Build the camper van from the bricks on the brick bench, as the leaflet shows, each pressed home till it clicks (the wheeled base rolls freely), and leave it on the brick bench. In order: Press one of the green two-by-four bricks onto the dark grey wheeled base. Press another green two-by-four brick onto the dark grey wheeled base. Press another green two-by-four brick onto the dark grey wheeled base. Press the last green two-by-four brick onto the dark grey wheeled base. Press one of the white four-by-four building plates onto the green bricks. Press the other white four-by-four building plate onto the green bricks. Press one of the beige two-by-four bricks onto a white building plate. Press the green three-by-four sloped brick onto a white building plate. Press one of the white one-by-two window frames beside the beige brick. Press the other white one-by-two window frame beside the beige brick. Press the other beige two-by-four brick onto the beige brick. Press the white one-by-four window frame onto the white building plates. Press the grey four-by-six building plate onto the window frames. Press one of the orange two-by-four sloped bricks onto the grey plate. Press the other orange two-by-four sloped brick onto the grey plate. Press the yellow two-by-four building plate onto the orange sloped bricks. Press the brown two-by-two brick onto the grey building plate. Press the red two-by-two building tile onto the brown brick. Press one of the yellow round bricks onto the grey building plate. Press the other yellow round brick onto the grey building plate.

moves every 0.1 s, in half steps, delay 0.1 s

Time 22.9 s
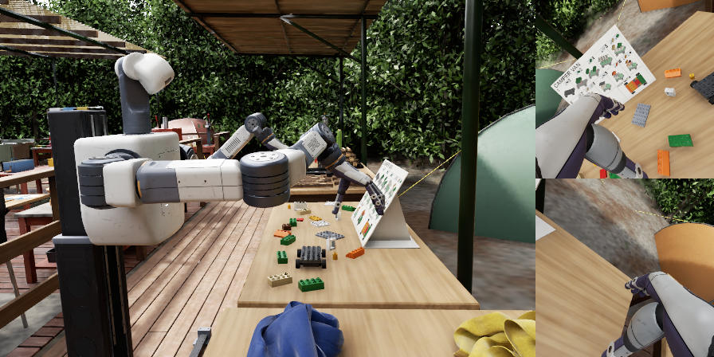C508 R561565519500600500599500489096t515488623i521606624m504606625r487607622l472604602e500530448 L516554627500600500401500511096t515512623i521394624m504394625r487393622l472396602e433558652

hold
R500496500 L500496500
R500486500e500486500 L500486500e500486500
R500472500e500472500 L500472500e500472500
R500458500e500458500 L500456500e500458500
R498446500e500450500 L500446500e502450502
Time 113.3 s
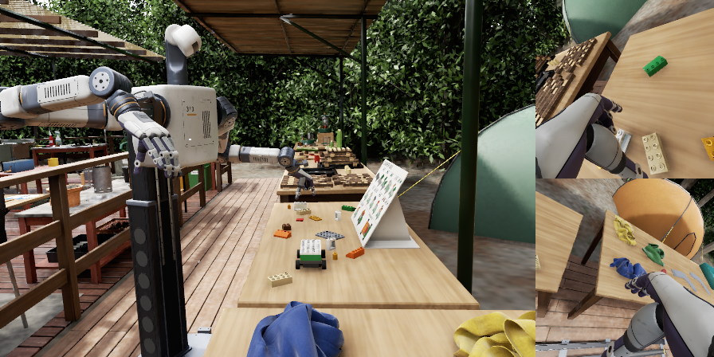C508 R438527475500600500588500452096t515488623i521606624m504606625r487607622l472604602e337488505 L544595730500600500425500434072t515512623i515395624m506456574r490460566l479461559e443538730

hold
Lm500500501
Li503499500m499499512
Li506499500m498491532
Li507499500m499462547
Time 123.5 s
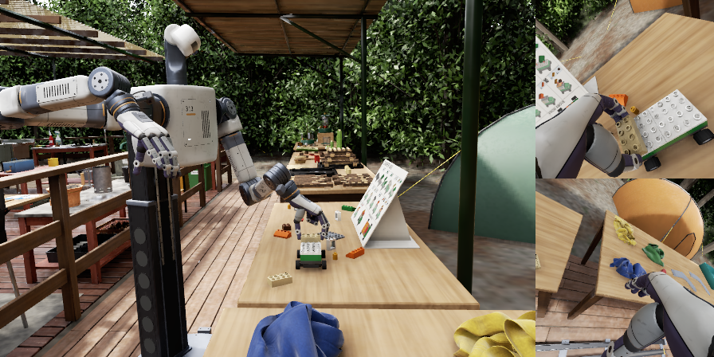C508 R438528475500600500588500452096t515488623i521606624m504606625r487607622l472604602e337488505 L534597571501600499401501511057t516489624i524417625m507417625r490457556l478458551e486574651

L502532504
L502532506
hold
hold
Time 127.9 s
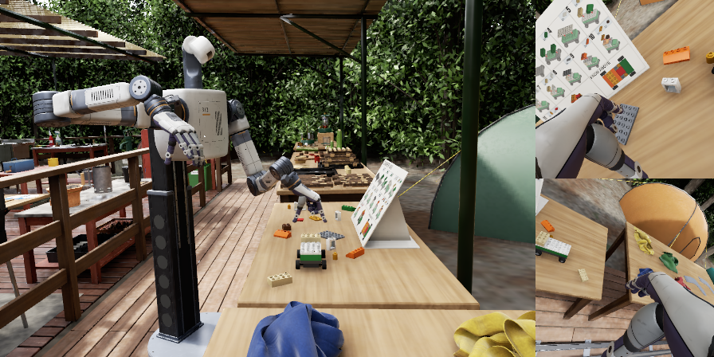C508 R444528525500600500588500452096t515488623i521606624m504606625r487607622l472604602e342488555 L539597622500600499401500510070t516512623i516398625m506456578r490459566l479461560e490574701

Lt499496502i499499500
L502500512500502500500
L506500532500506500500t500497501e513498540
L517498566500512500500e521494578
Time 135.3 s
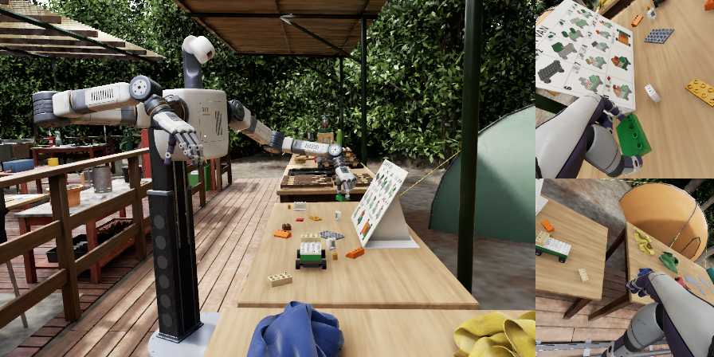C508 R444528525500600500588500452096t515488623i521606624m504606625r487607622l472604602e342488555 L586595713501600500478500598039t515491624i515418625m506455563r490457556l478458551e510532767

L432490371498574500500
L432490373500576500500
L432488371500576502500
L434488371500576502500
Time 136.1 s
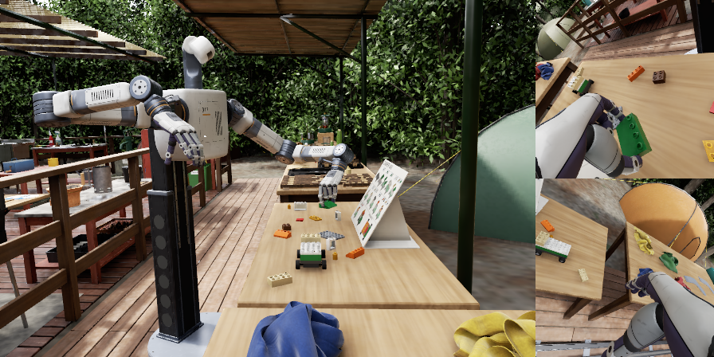C508 R444528525500600500588500452096t515488623i521606624m504606625r487607622l472604602e342489555 L560591663501600499572500570039t515491624i515418625m506455563r490457556l478458551e525543736

L432488373500576500500
L432490373500574500500
L434490379500570500500e518472360
L442490391500564500500e518452372
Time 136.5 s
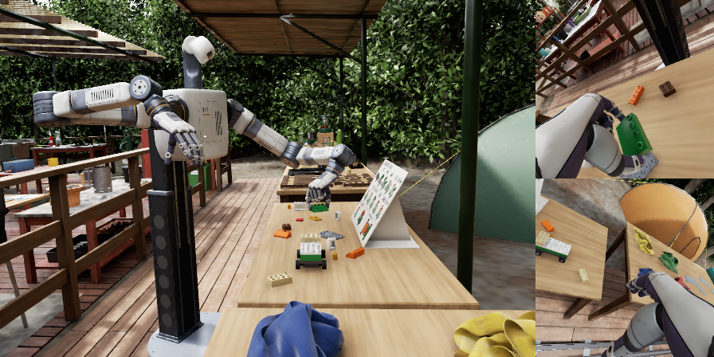C508 R444528525500600500588500452096t515488623i521606624m504606625r487607622l472604602e342489555 L547589638500600499596500526039t517491624i515418625m506455563r490457556l478458551e530544709

L457492417500550500500e517448400
L471496442500534500500t500478498e505466428
L484498472500518500500
hold
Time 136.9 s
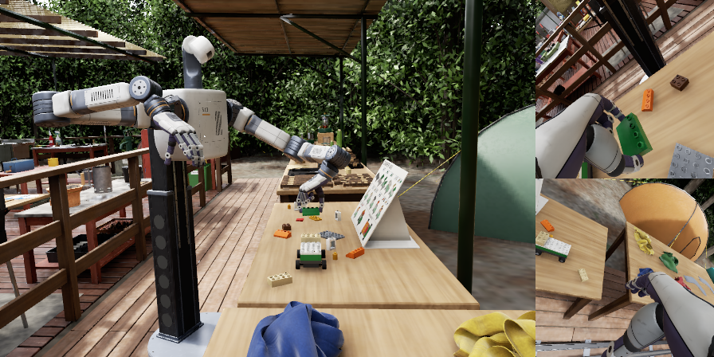C508 R444528525500600500588500452096t515488623i521606624m504606625r487607622l472604602e342488555 L539587621500600500600500491039t517491625i515418625m506455563r490457556l478458551e533536689

hold
hold
hold
B502497500
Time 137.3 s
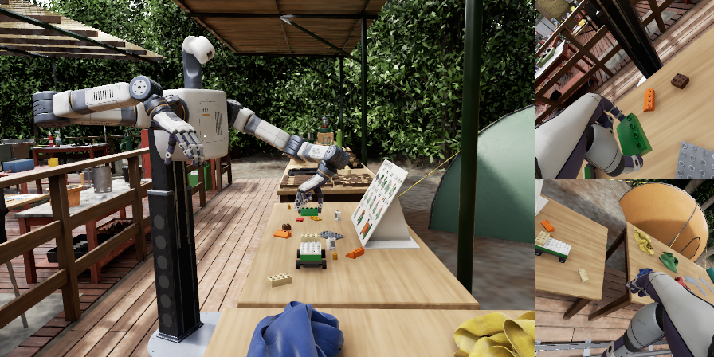C508 R444528525500600500588500452096t515488623i521606624m504606625r487607622l472604602e342489555 L538587620500600500599500488039t516491625i515418625m506455563r490457556l478458551e533535687

B505490500
B509478500
B514466500
L498500492 B519455500
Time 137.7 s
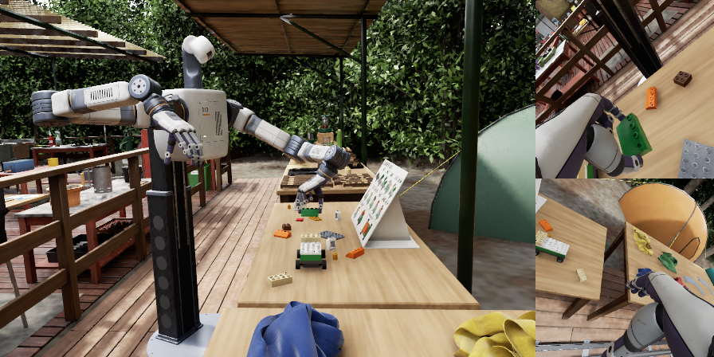C508 R444527522500600499588500452096t515488623i521606624m504606625r487607622l472604602e342489551 L538587616500600499599500488039t516491625i515418625m506455563r490457556l478458551e532535683

B522447500
B525441500
B527439500
B527438500
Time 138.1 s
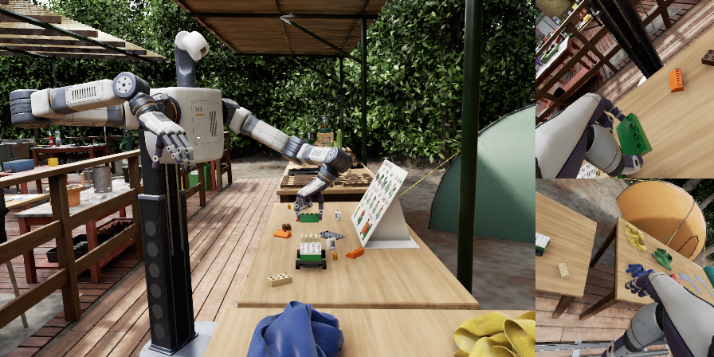C508 R441528499500600500588500452096t515488623i521606624m504606625r487607622l472604602e340489528 L535587593500600499599500488039t516491625i515418625m506455563r490457556l478458551e530535661

B526438500
B524442500
B522449500
B518457500
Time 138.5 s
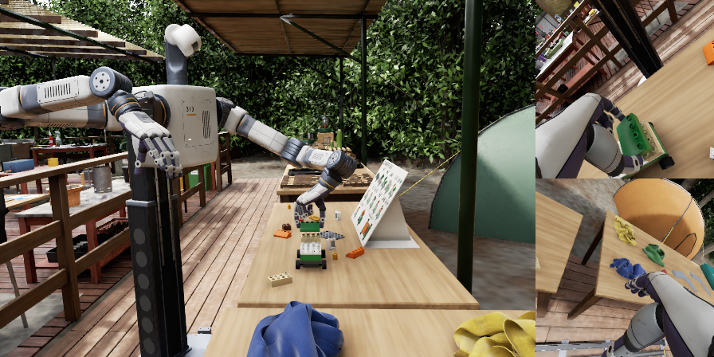C508 R439528471500600500588500452096t515488623i521606624m504606625r487607622l472604602e337489501 L532587566500600500599500488039t516491625i515418625m506455563r490457556l478458551e527535633

B514467500
B509479500
B504490500
hold
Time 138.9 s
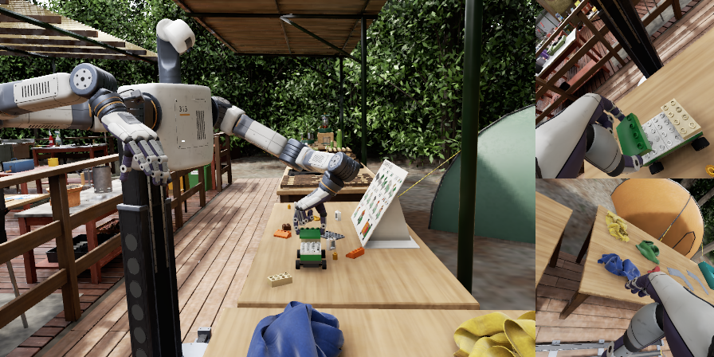C508 R437528455500600500588500452096t515488623i521606624m504606625r487607622l472604602e336489485 L531587549500600500599500488039t516491625i515418625m506455563r490457556l478458551e526535617

hold
hold
hold
hold
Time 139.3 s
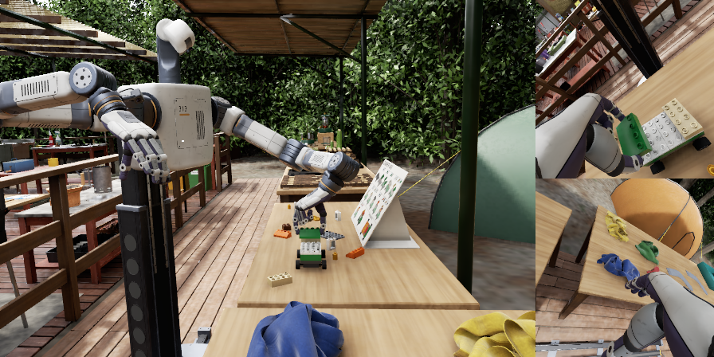C508 R437527456500600500588500452096t515488623i521606624m504606625r487607622l472604602e335489485 L531587550500600499599500488039t516491625i515418625m506455563r490457556l478458551e526535617

hold
hold
hold
hold
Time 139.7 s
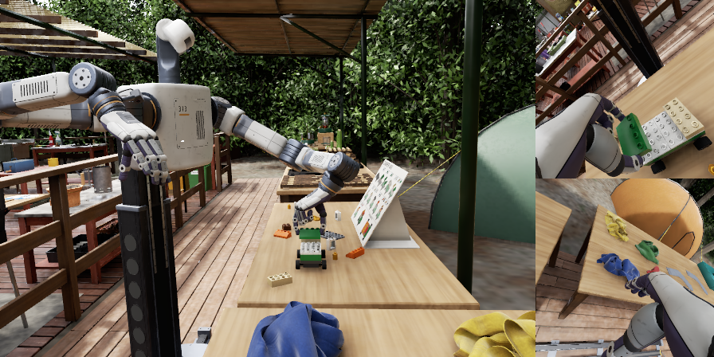C508 R437528455500600500588500452096t515488623i521606624m504606625r487607622l472604602e335489485 L531587549500600500599500488039t516491625i515418625m506455563r490457556l478458551e526535617

hold
L502512500
L502522500
L502522500502498500500
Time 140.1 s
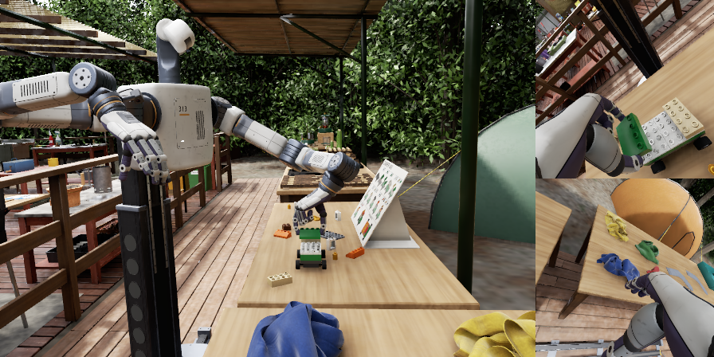C508 R437528455500600500588500452096t515488623i521606624m504606625r487607622l472604602e335489485 L531587549500600499599500488039t516491625i515418625m506455563r490457556l478458551e526535617

hold
Lt500478497
hold
hold
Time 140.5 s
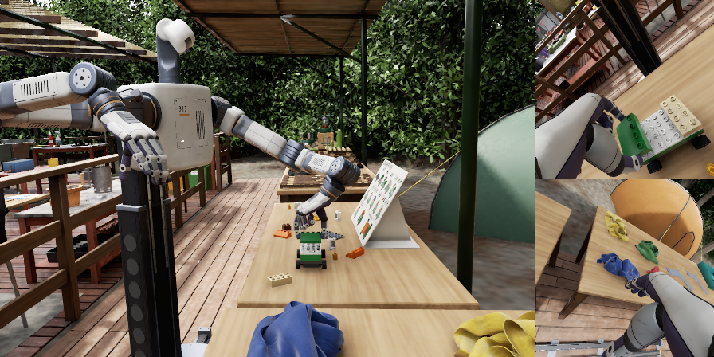C508 R437528455500600500588500452096t515488623i521606624m504606625r487607622l472604602e335489485 L531590549500600500599500489039t516491625i515418625m506455563r490457556l478458551e525536616

L500514500
L500526500e500500498
L500532502e500498498
L500524500e502494498
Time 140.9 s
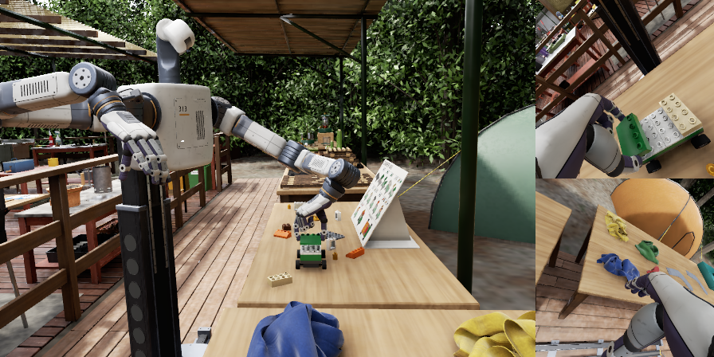C508 R437528455500600500588500452096t515488623i521606624m504606625r487607622l472604602e335489485 L531593550500600500599500489039t515491624i515418625m506455563r490457556l478458551e525537616

L500516500
L500510500
L500506500
hold
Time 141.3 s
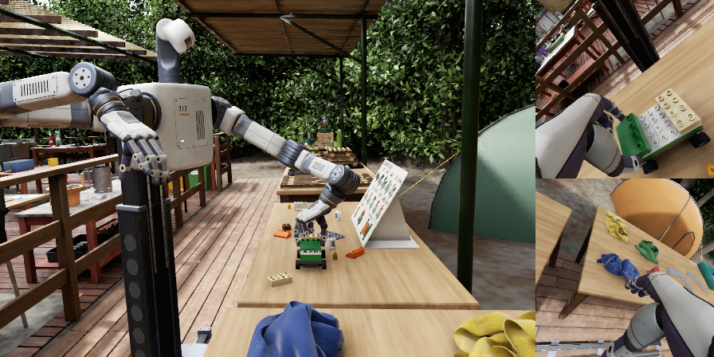C508 R437528455500600500588500452096t515488623i521606624m504606625r487607622l472604602e335488485 L531596550500600500599500489039t515491624i515418625m506455563r490457556l478458551e525536615

hold
hold
Lt502467494i503532493m500500501r499500501
L500502500t504455488i505544486
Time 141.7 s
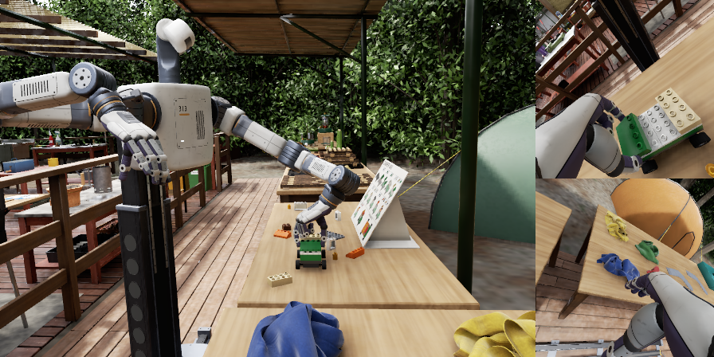C508 R437528455500600500588500452096t515488623i521606624m504606625r487607622l472604602e335488485 L531597550500600500599500489039t515491624i515418625m506455563r490457556l478458551e525536615

Lt504454487i505544485
L500504500t504453486i505545484r500500499
L500510500i504546484m500500499
L500516500
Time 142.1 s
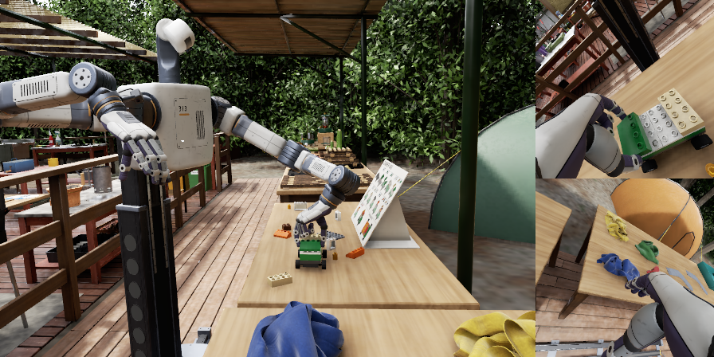C508 R437528455500600500588500452096t515488623i521606624m504606625r487607622l472604602e335488485 L531597549500600500599500489038t515490624i519418625m506455563r490457556l478458551e525536615

L500520502
L500524502
L500528502t509455487
L500534502t507454487
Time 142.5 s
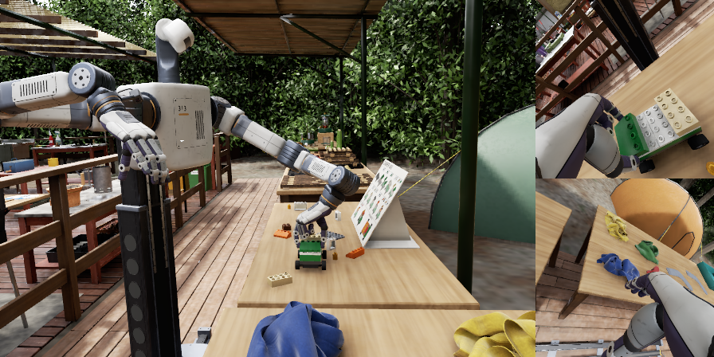C508 R437527455500600500588500452096t515488623i521606624m504606625r487607622l472604602e335488485 L531597549501600500599499488038t511489624i513418625m506455562r490457556l478458551e524536615

L500538504
L500540506
L500536506
L500536506502500502500
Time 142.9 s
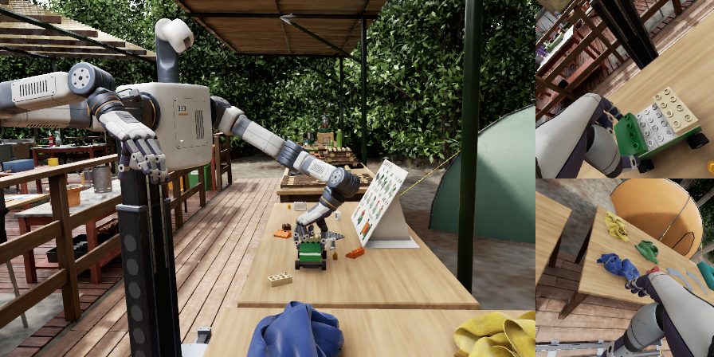C508 R436527456500600500588500452096t515488623i521606624m504606625r487607622l472604602e335488485 L531598549501600499599499488038t511489624i513418624m506455562r490457556l478458551e524537614

hold
hold
hold
L500514504t504476497i504525497
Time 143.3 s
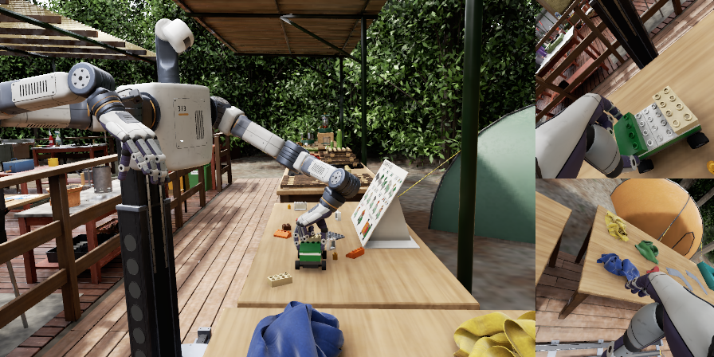C508 R436528456500600500588500452096t515488623i521606624m504606625r487607622l472604602e335488485 L531599549500600499599499488037t511489624i513417624m506455562r490457556l478458551e524537614

L500500504t500499500i500501500
L500496504t500502500i500498500
L500492502t499503500i499496500
L498476502t501510499i500491500m500501503r500501502l500501501
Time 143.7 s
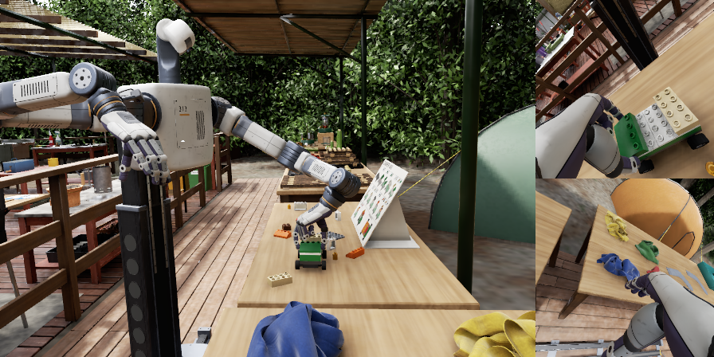C508 R437528455500600500588500452096t515488623i521606624m504606625r487607622l472604602e335489485 L531598550500600500599500488041t511491624i513415624m506455562r490457556l478458551e524537615

L500456502500498500500t503514499i501485500m500501506r500503503l501502505
L508450514500492500500t503509500i502492501m500500507r500502506l500501503
L518458530500484500500t502502501i502499501m500500506r500501504l501502504
L535476560500470500500t501498501m500500505l501502503e521496580
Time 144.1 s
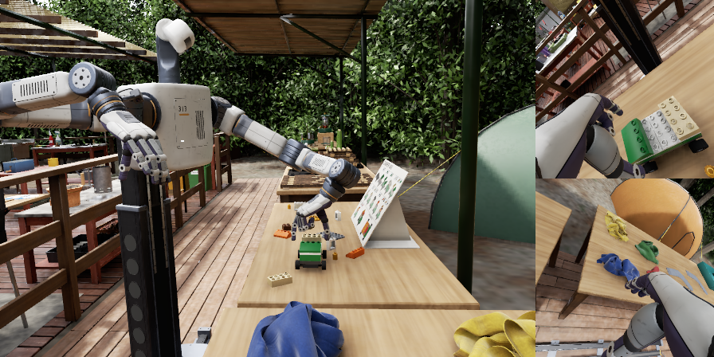C508 R437528455500600500588500452096t515488623i521606624m504606625r487607622l472604602e335489485 L532591551500600500600500491059t514504624i514403625m506456569r490460560l478460555e526535617

L549490583500456500500m500501504r500499504e518500608
L564498609500442500500l500500502e512502632
L570500621500434502500m500500502r500500502l500500502e500500642
L570502621500434502500m500500501r500500502e492496638
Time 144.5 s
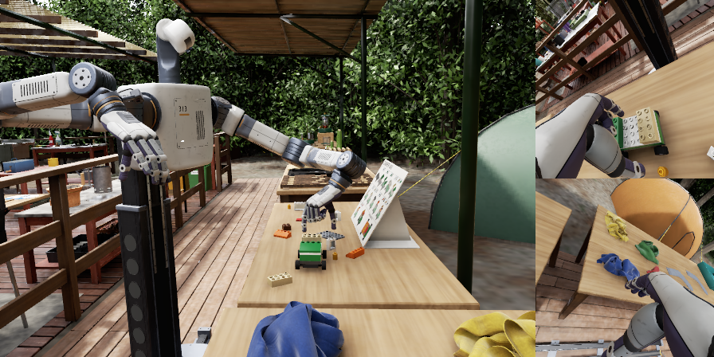C508 R437528455500600500588500452096t515488623i521606624m504606625r487607622l472604602e335489485 L542588568500600500598500522055t514501624i515406625m506457573r490459564l479461558e529535636

L566504611500440500500l501500501
L551508585500454500500r500501501
L533510558500470500500
L516508530500484500500
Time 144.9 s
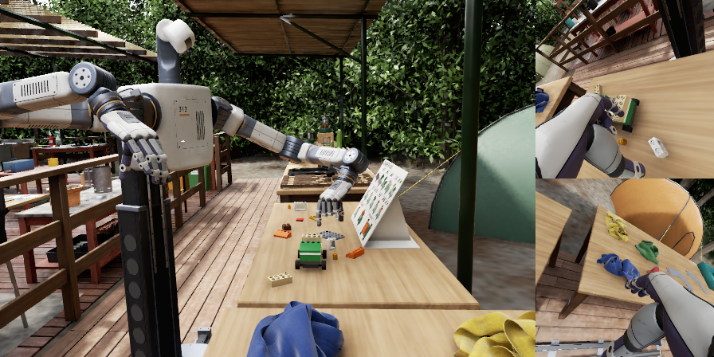C508 R437527455500600500588500452096t515488623i521606624m504606625r487607622l472604602e335489485 L553589587500600500583500556055t514501624i515406625m506456574r490460566l479461559e527534659

hold
hold
hold
L498512502500500500500t501488500i500511500
L498524506500498500500
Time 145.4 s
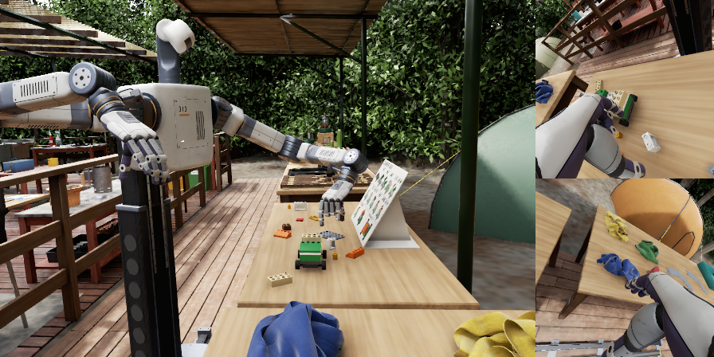C508 R437528455500600500588500452096t515488623i521606624m504606625r487607622l472604602e335489485 L554590590500600500580500560055t514501624i515406625m506456574r490460566l479461559e526534663

L498544510t500489500i500511500
L498554510500498500500t500490500i500510500
L500560506500498500500t500491499i501510499m500500499l500499500
L500558502t500498500i500503500m500500501
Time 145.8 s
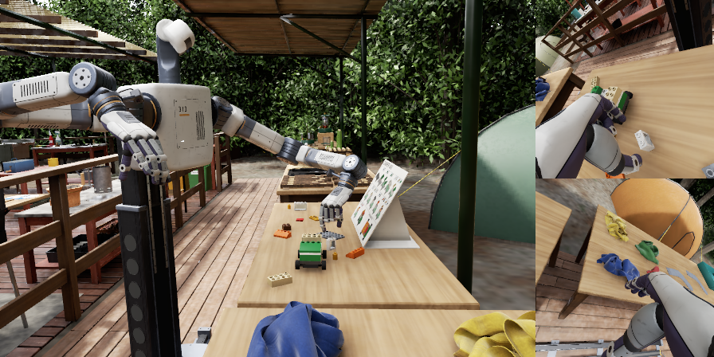C508 R437528455500600500588500452096t515488623i521606624m504606625r487607622l472604602e335489485 L554597591500600500580500561036t515488625i515419626m506456574r490460566l479461559e524536663

L500546500t500498500i500501500m500500501l500500501
L498532500t501489499i501513498m500500499r500499499l500500499
L498516500t500498500i500501500m500500499r500499500l500500501
L500506500
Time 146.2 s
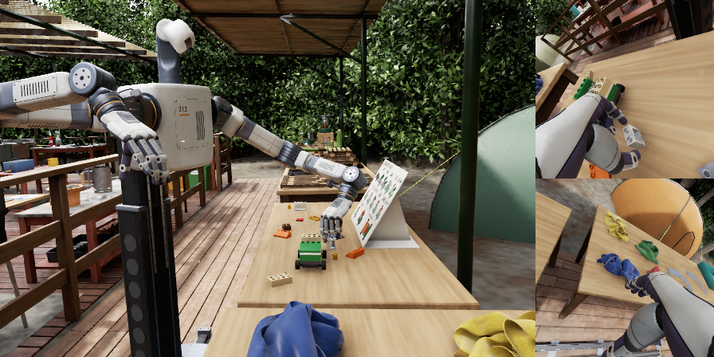C508 R437528455500600500588500452096t515488623i521606624m504606625r487607622l472604602e335489485 L554606592500600500579500561026t515482624i515426625m506456575r490460566l479461559e523540661

Lm500500501r500500501l500500501
hold
Li500499500
Lt500494500i500505500
hold
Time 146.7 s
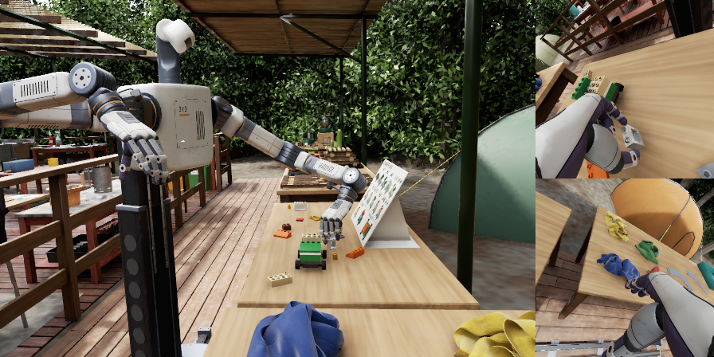C508 R437528455500600500588500452096t515488623i521606624m504606625r487607622l472604602e335489485 L554607592500600500579500561027t515482624i515424625m506457574r490460566l478461560e523540661

hold
Lt500496500i500505500
Lt500496500i500505500
Lt500496500i500505500
Lt500498499i500503499
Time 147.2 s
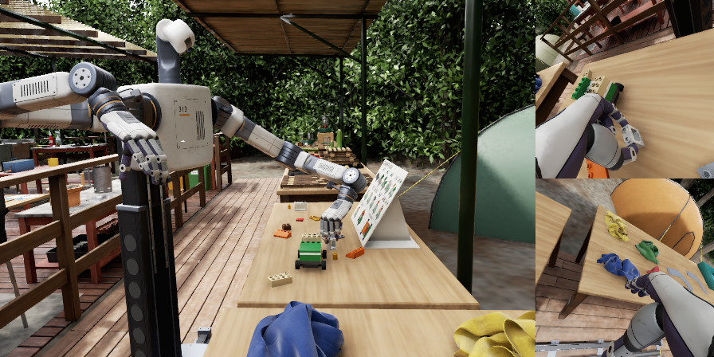C508 R437528455500600500588500452096t515488623i521606624m504606625r487607622l472604602e335489485 L554607592500600500579500561016t515475625i515431626m506457574r490460566l478461560e523540661

Lt501493498i501508498m500500498r500500498l501500498
Lt501488497i502513497m500500497r500500497l501500497
Lt501486497i502513497m500500497
L500498500t501486497i501513497m500500497r500500497l501500497
L500494500t501485496i501514496m500500497r500500497
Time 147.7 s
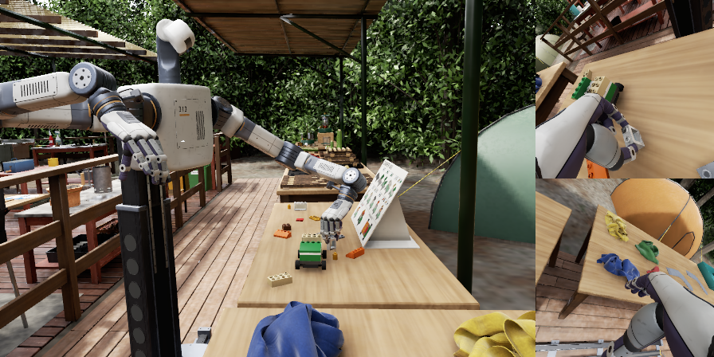C508 R437528455500600500588500452096t515488623i521606624m504606625r487607622l472604602e335489485 L554607592500600500579500561015t515475624i516433625m506456572r490460564l479461557e523540661

L500486500m500500497l501500498
L500480500m500500497r500500497l500500498
L500470500
L500460500t501486497m500500497r500499497l500500498
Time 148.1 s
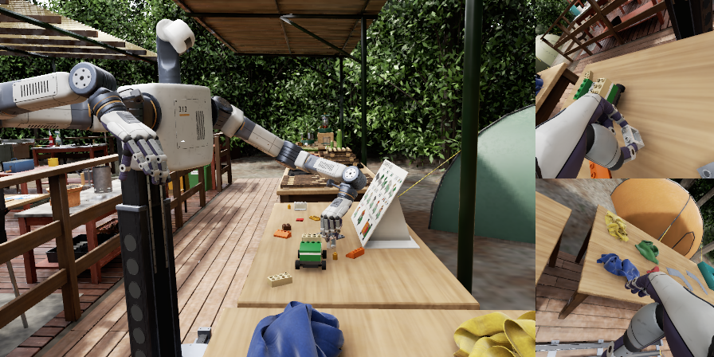C508 R437528455500600500588500452096t515488623i521606624m504606625r487607622l472604602e335489485 L554605592500600500579500561014t515474624i515433625m507456568r490460561l479461555e523539662

L500452500e508478512
L500452500m500500497r500499498l500499498e508476512
L500458500
L500468500m500499498r499499498
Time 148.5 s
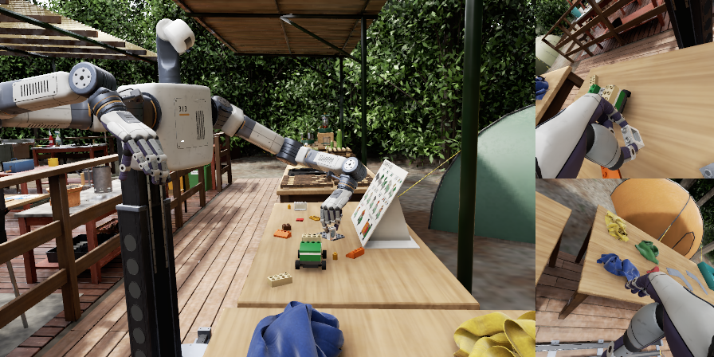C508 R437528455500600500588500452096t515488623i521606624m504606625r487607622l472604602e335488485 L554596592500600500579500561014t515474624i515433625m507456565r490459558l479461553e524536664

L500482500
L500492500m500499499r499499499l500499499
L500498500
hold
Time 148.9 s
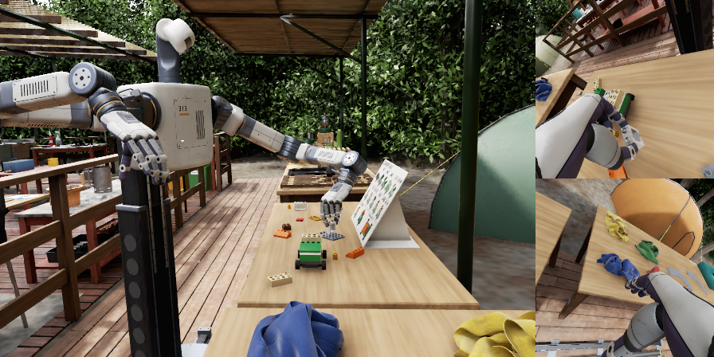C508 R437528455500600500588500452096t515488623i521606624m504606625r487607622l472604602e335488485 L554592592500600500579500561015t515474624i515433625m507455563r490458556l478459551e525534665

hold
L490488488500488500500
L478476474500474500500
L461458457500456500500
L449452447500442500500
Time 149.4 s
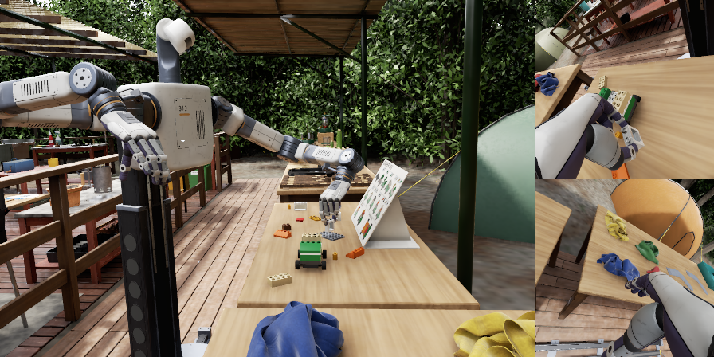C508 R437528455500600500588500452096t515488623i521606624m504606625r487607622l472604602e335488485 L551589589500600500572500569015t515474624i515433625m507455563r490458556l478459551e524534666

L441458437500432500500
L439476433500430502500
L443490435500434502500
L449498445500440502500
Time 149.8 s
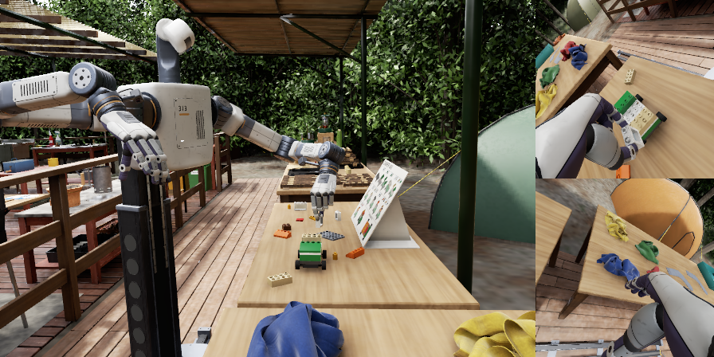C508 R437528455500600500588500452096t515488623i521606624m504606625r487607622l472604602e335488485 L541582577500600500536500593015t515474624i515433625m507455563r490458556l478459551e521534672

L463502461498458500500
L478508476498474500500
hold
L498504496
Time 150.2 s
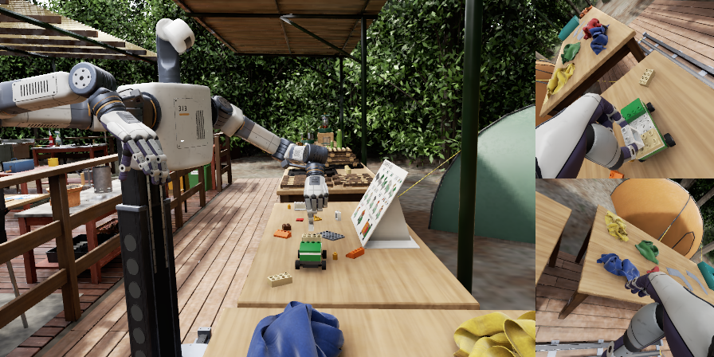C508 R437528455500600500588500452096t515488623i521606624m504606625r487607622l472604602e335488485 L534583570500600500511500599015t515474624i515433625m507455563r490458556l478459551e519537672

Lt500486496r500499500l500499500
hold
hold
L486504488500502500500
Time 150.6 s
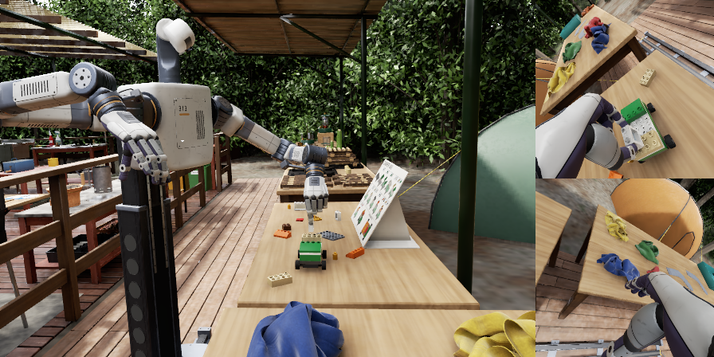C508 R437528455500600500588500452096t515488623i521606624m504606625r487607622l472604602e335488485 L534583569500600500511500599015t514474624i515433625m507455563r490457556l478458551e519537672

L472510474500504500500e506508480
L463514465
L468516468500504500500
L478524482
